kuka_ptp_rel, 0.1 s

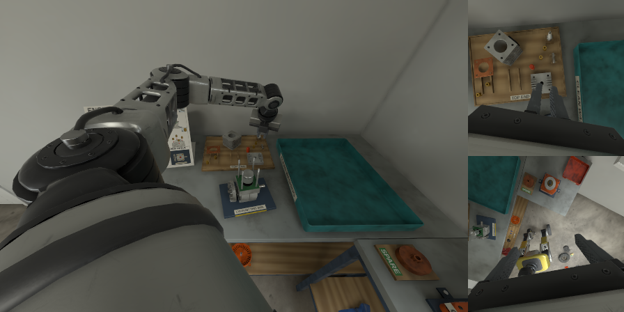R joints 159 38 -121 91 -39 107 -134, 346 -208 541, 0 0 -100, 0 -100 0, 110. L joints 88 62 -99 85 68 -73 65, 525 442 169, 24 29 -93, 60 -79 -9, 17. Torso joints 472. Base. Head 53 42. Camera 90 67 551, 45 59 -67, 80 -60 0

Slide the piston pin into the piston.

L: PTP_REL {A1 -2.27, A2 -3.30, A3 0.15, A4 -6.84, A5 -0.23, A6 2.70, A7 0.35}
